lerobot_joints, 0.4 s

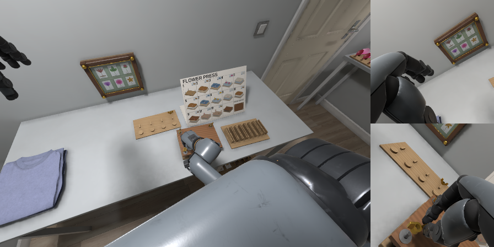R joints -35 13 -27 126 -20 -48 23, 385 -187 116, 13 -3 -99, 99 5 13, 0, tips 16 40 123, 24 53 125, 6 45 63, -14 43 56. L joints 68 74 -29 132 78 -101 67, 497 162 578, 0 0 -100, -100 0 0, 96, tips 17 13 122, 29 -106 123, 6 -107 125, -18 -107 121. Torso joints 813. Base. Head -28 55. Camera 114 -33 757, 50 -27 -82, -47 -88 0
{"right_j1.pos": -34.9, "right_j2.pos": 12.6, "right_j3.pos": -26.6, "right_j4.pos": 126.0, "right_j5.pos": -19.5, "right_j6.pos": -48.1, "right_j7.pos": 22.7, "right_grip.pos": 0, "right_thumb_x.pos": 16.4, "right_thumb_y.pos": 40.4, "right_thumb_z.pos": 123.0, "right_index_x.pos": 24.0, "right_index_y.pos": 53.2, "right_index_z.pos": 125.2, "right_middle_x.pos": 5.6, "right_middle_y.pos": 44.6, "right_middle_z.pos": 63.4, "right_ring_x.pos": -13.6, "right_ring_y.pos": 42.9, "right_ring_z.pos": 56.1, "left_j1.pos": 67.5, "left_j2.pos": 73.6, "left_j3.pos": -29.0, "left_j4.pos": 131.8, "left_j5.pos": 78.4, "left_j6.pos": -100.9, "left_j7.pos": 67.5, "left_grip.pos": 100, "left_thumb_x.pos": 16.9, "left_thumb_y.pos": 12.7, "left_thumb_z.pos": 122.0, "left_index_x.pos": 29.1, "left_index_y.pos": -106.0, "left_index_z.pos": 123.5, "left_middle_x.pos": 5.6, "left_middle_y.pos": -106.9, "left_middle_z.pos": 124.6, "left_ring_x.pos": -18.0, "left_ring_y.pos": -107.0, "left_ring_z.pos": 121.0, "t1.pos": 813.2, "forward.pos": 0.0, "left.pos": 0.0, "turn_left.pos": 0.0, "pan.pos": -28.0, "tilt.pos": 55.1}

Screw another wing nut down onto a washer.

{"right_j1.pos": -36.1, "right_j2.pos": 12.6, "right_j3.pos": -25.4, "right_j4.pos": 123.4, "right_j5.pos": -18.9, "right_j6.pos": -41.7, "right_j7.pos": 23.6, "right_grip.pos": 0, "right_thumb_x.pos": 20.8, "right_thumb_y.pos": 52.8, "right_thumb_z.pos": 118.7, "right_index_x.pos": 23.0, "right_index_y.pos": 39.9, "right_index_z.pos": 119.9, "right_middle_x.pos": 5.6, "right_middle_y.pos": 44.7, "right_middle_z.pos": 63.3, "right_ring_x.pos": -13.5, "right_ring_y.pos": 43.0, "right_ring_z.pos": 56.0, "left_j1.pos": 67.4, "left_j2.pos": 73.6, "left_j3.pos": -28.9, "left_j4.pos": 131.8, "left_j5.pos": 78.4, "left_j6.pos": -100.9, "left_j7.pos": 67.4, "left_grip.pos": 100, "left_thumb_x.pos": 16.8, "left_thumb_y.pos": 12.6, "left_thumb_z.pos": 122.0, "left_index_x.pos": 29.1, "left_index_y.pos": -106.0, "left_index_z.pos": 123.5, "left_middle_x.pos": 5.6, "left_middle_y.pos": -106.9, "left_middle_z.pos": 124.6, "left_ring_x.pos": -18.0, "left_ring_y.pos": -107.0, "left_ring_z.pos": 121.0, "t1.pos": 813.2, "forward.pos": 0.0, "left.pos": 0.0, "turn_left.pos": 0.0, "pan.pos": -28.2, "tilt.pos": 55.1}
